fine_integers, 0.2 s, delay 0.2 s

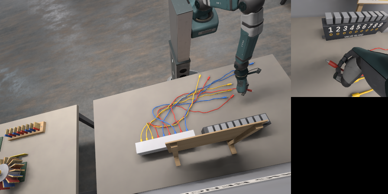R 241 -468 900, 57 4 -82, -55 -72 -42, 0, tips 18 36 107, 19 52 108, 7 46 63. Base. Camera -331 -909 2004, -9 45 -89, 97 -16 -18
24080,-46822,90025,-25837,10125,-7808,0,1843,3621,10682,1946,5240,10841,680,4561,6254,0,0,0

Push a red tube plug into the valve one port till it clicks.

23973,-48823,89824,-23255,13676,-8469,6,1863,4401,10347,2055,4510,10394,684,4525,6276,7,0,4
